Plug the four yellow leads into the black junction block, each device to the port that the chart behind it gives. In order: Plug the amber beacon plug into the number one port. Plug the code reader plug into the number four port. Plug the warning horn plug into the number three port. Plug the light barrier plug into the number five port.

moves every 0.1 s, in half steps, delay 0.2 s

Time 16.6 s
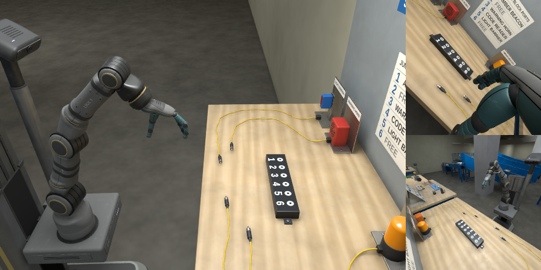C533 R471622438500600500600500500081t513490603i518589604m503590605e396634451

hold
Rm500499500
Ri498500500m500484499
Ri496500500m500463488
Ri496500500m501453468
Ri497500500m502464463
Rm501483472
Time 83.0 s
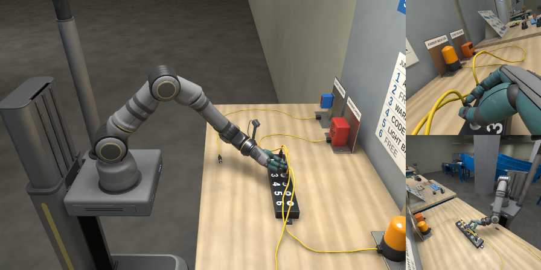C533 R561674465590542496499495400001t513528604i513548606m505536562e467601476

Rt500503499i500496498
Rt501508497i501493496m500500498
Ri501495497m500500497
R502502499
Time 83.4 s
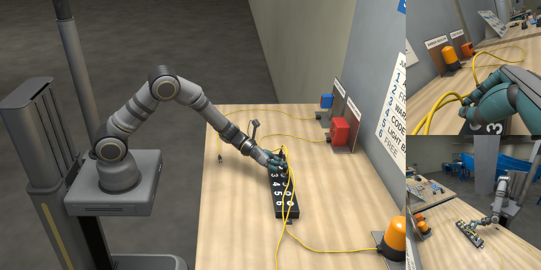C533 R561674465590542496498495400000t513529604i514545606m505536561e467601476

R499504498t501509497i502493497m500500497
R498508494i501491497m500500497
R499514496
R499520498t500509497i501490496m500500497
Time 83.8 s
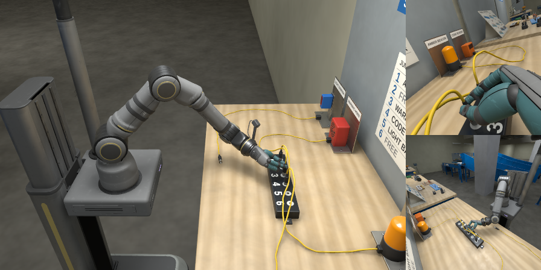C533 R561675465591542496499495400000t514530604i514546605m505536558e468602476

R500524500t499512496i502488495
R502524501t499514495i502486494m500500498
Rt499516494i503485493m500500498
R502518501t500518493i503483492
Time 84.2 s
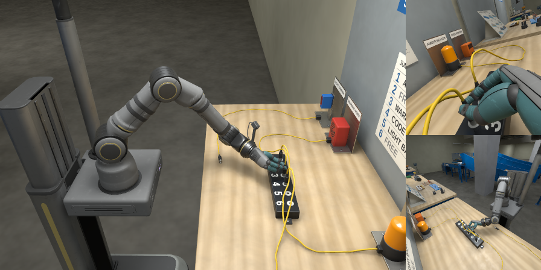C533 R561676464591541496498495400000t515530604i514545605m505537555e469603476

R502508499t500520492i504481490m500501498
R501500498
R501496496501500502500
Rt500519492
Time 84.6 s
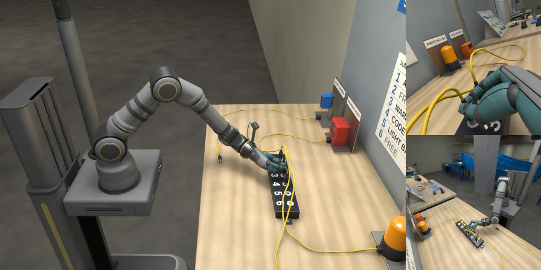C533 R561676464591542496498495400000t515531604i514545605m505538553e468602476

hold
hold
R501498498t500514495i502487494
R501496498t499506498i501495498m500501499
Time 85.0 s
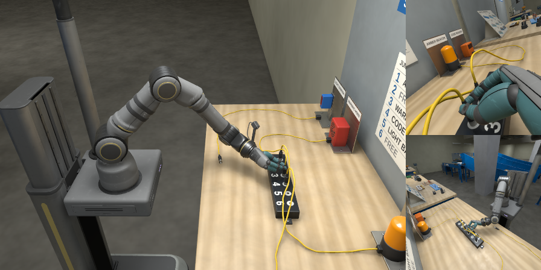C533 R561676464591542496498495400000t515530604i514545605m505538553e468602476

R501494498t499503499i500498499m500500501
R499494498t500502499m500499502
Rm500499503
R500496500m500499503
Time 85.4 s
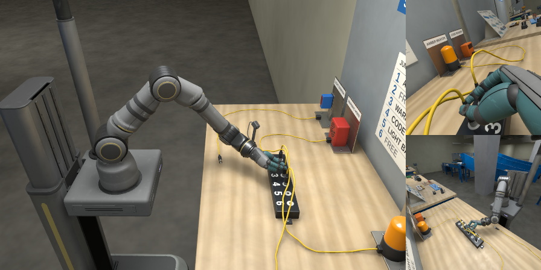C533 R561675464591542496498495400000t513529604i514546605m505538554e468602476

hold
hold
Ri500497500m500500501
Ri500498500
Rm500500501
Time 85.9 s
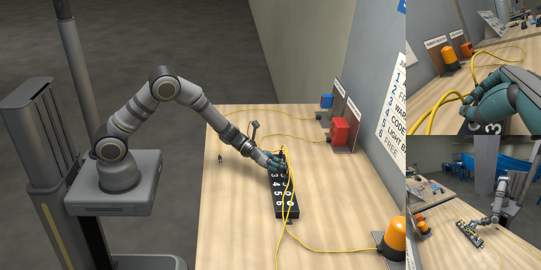C533 R561675464591542496498495400000t513529604i514546605m505537556e468602476

Rt500501500i500499499
R499500498t500499500i500500499m500500499
Ri500501500m500500499
Rt500498500i500502500
R499498498t500498500i500503500
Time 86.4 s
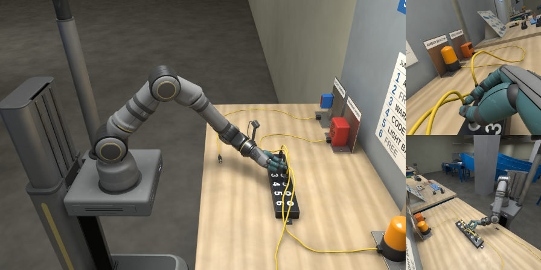C533 R561675464591542496498495400001t513528604i514547605m505537557e468602476

Rt500497500i499503500
Rt500496500i499507500m500500502
R499500498
hold
Rm500500502
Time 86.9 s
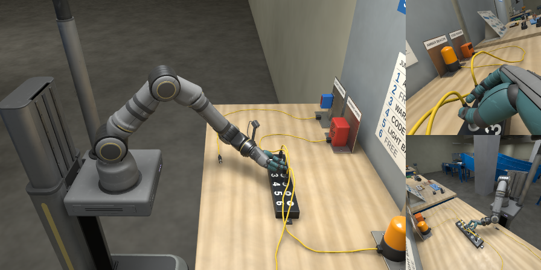C533 R561675464591542496498495400007t513525604i513552605m505537557e467601476

Ri500501500
R498498499m500500502
R482496501m500500502
R455490502
R435486505495496505500m500500502
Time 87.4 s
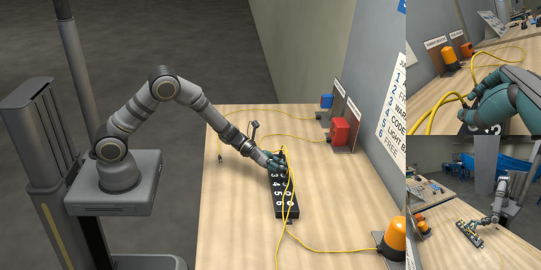C533 R561675464591542496498495400009t513524604i513555605m505537560e467601476

R431484504489488513500
R439486506480480520500
R448486508476476525500
R453486510472474528500
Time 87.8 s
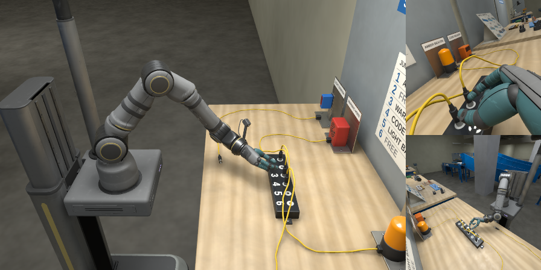C533 R550673465589546498503491400010t513524604i513555605m506536562e460594475

R454486512472472528500
R453486517472472528500
R453488519472472528500
R454488522472472528500
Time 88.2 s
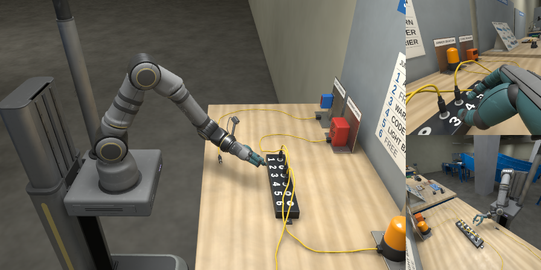C533 R541670468579561504523476406010t513524604i513555605m506536562e451589474

R457490524473472530500
R458490528473472530500
R458490530472472528500
R457492534472472528500
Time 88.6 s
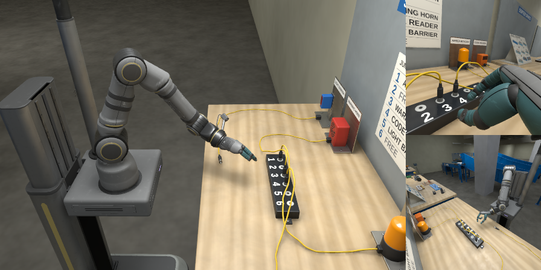C533 R533669471569573505541467415010t513524604i513555605m506536562e441585472

R460492537472472528500
R461494539472472528500
R464498543473470530500
R464500543473470530500
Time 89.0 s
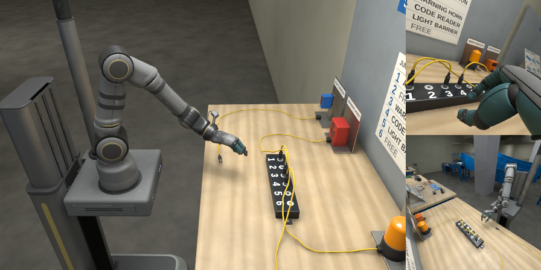C533 R526668477555584502559462429010t513524604i513555605m506536562e433583471

R466500544473472530500
R467502548472472528500
R469504547472472528500
R472506549472472528500
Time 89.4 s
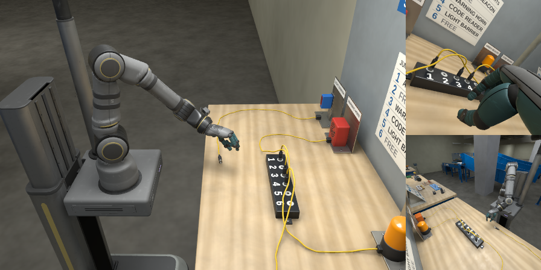C533 R519668485540592495577464447010t513524604i513555605m506536562e428582471

R473508546472472528500
R475512546473472530500
R477514545473470530500
R480516542473470530500
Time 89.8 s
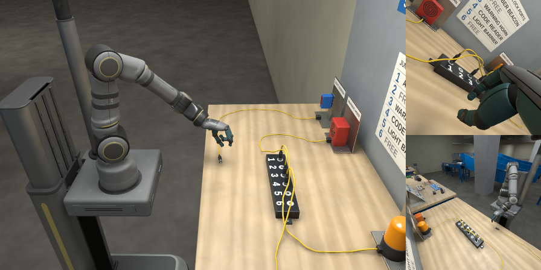C533 R513670493526595485589470466010t513524604i513555605m506536562e428582471

R482518540472470528500
R486522535472472528500
R487524530472472528500
R492528525474474528500
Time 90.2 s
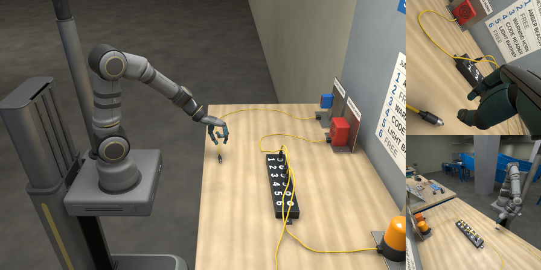C533 R509673500513595473598483487010t513524604i513555605m506536562e432583474

R495530520479478522500
R497528511486484516500
R499518504492490508500
R500506500
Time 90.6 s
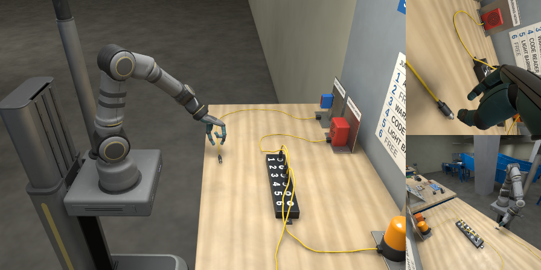C533 R507677504504592460600497503010t513524604i513555605m506536562e437584477

hold
hold
hold
hold
R507522488
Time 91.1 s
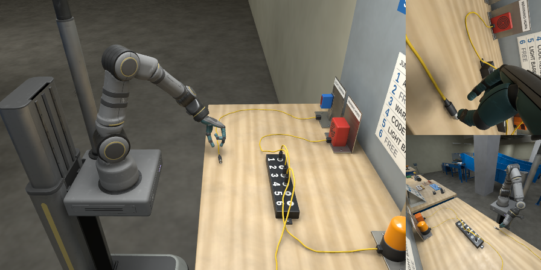C533 R507679505503591458600499506010t513524604i513555605m506536562e438584477

R515542477501500502500
R515556471
R511554472
R505546478
R503534481
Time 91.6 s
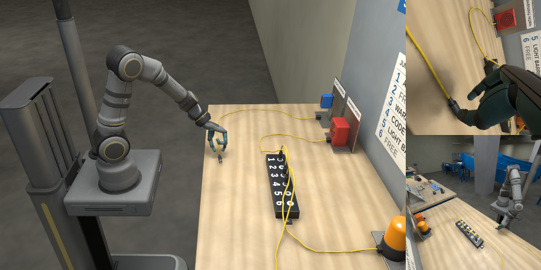C533 R509685501502591458600500506010t513524604i513555605m506536562e443586479

R501520489
R500510494
hold
R501506496t500501500i500499500m500500499
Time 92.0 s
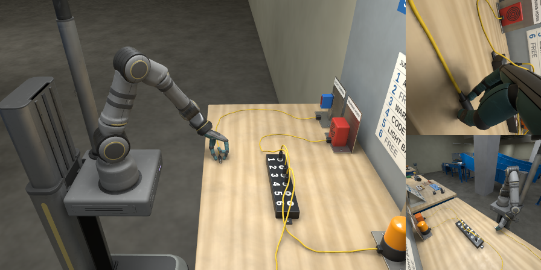C533 R509691499503591458600500506009t513524604i513555605m506536562e445587479

Rm500500498
Rt501503500i501497500
Rt501507499i501493499m500500497
Rt501510498i501491498
R499502496t501509498i501490497m500500497
R499496496t501507498m500500497
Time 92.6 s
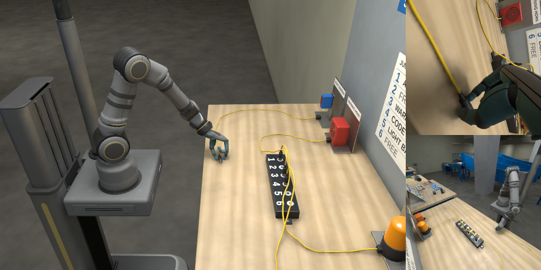C533 R510691499503591458600499506003t513528603i513552605m506536559e445587479

R499478496i502491497
R499458498502500499500t500504499i501493499m500500497
R499442496510508491500t500501500i500497500
R500440494521516484500t500501500i500499500m500501498
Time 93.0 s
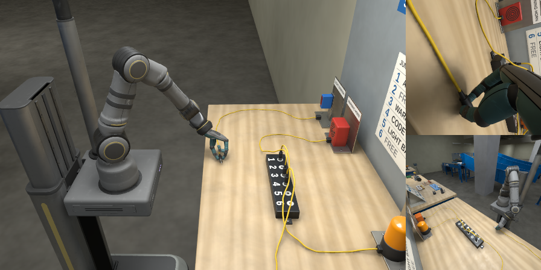C533 R510687499503591459600500506002t513529603i513551605m506537555e443586478

R501442489529524478500m500501500
R502446485531526477500t500504499i500497499
R503452481533526477500m500500501
R505456478533526477500
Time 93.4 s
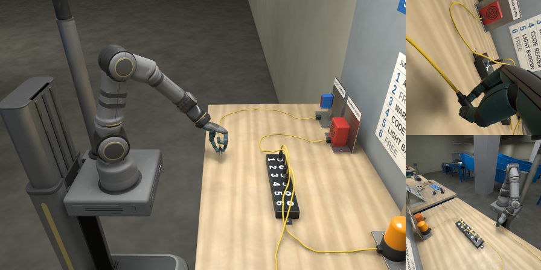C533 R510678498509595471599489494004t513528604i513551605m506538555e434583474

R507460473533526475500m500500501
R508464469531528475500
R511468462531528475500
R512472458533526475500
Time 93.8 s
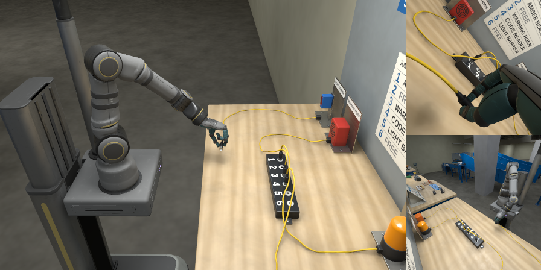C533 R511671494520597487594478475003t513529604i513551605m506537555e425582470

R514476453533526475500
R517480448533526475500
R520484443533526477500
R523486440533526477500
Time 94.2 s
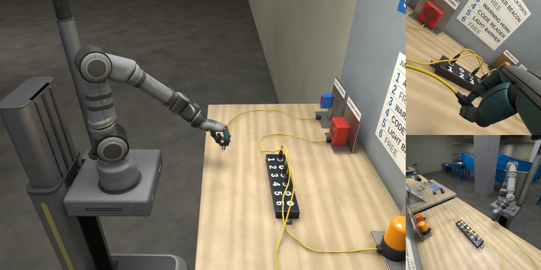C533 R514666487533594502585471456003t513529604i513551605m506537556e420581468

R526488435533526475500
R532492432531528475500
R535496429531526475500
R536500426533526475500
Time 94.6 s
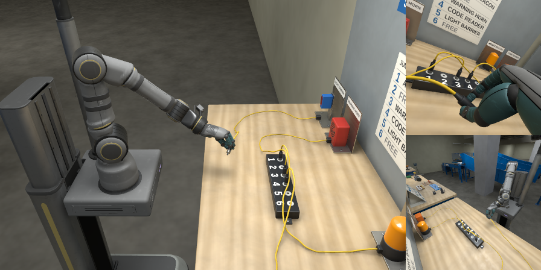C533 R518664477548587513572470438003t512529604i513551605m506537556e419581467

R538502424533526475500
R542504423533526475500
R546506424533528475500
R550510425533526475500
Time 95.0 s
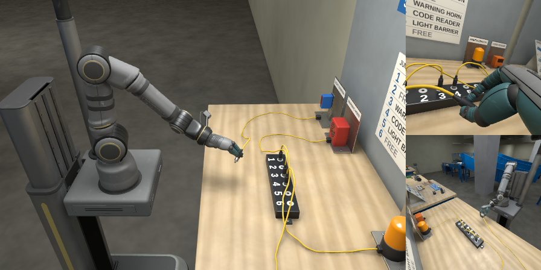C533 R525664464562576520558474423003t512529604i513551605m506537556e425582467

R555514427535526474500
R558518431535526474500
R562520436533528475500
R563524442533528475500t502504499i501495499
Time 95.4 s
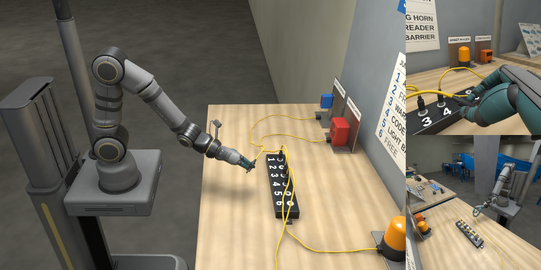C533 R536666451577559523539485409003t512529604i513551605m506537556e437583466

R566528452533526475500t502505499i501494499
R568530461531524475500t502507498i501493498m500500499
R563528473523518484500t502508498i501493498m500500498
R556524483t502509497i501492497
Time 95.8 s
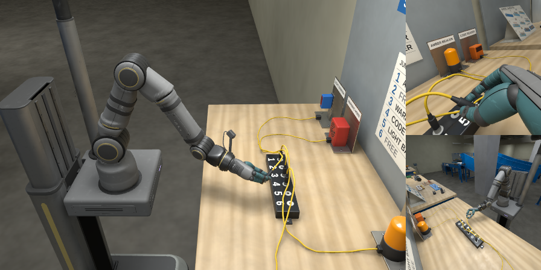C533 R546670443587545521525496403003t513529604i513550605m506537556e452589465

R535514493i501492497m500500498
R517506495t501506498i500495498
Rt501503499i500498499m499500500
Rm500500502
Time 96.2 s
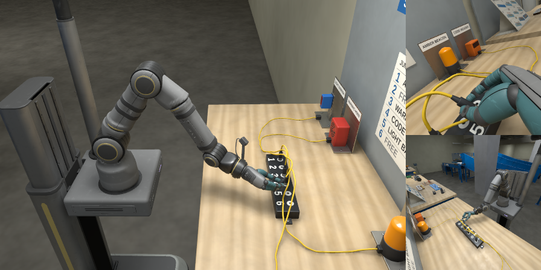C533 R554673441589541519521500402002t513529604i513550605m506538553e459593465

hold
hold
R504500501502502493500
R511498501505504486500
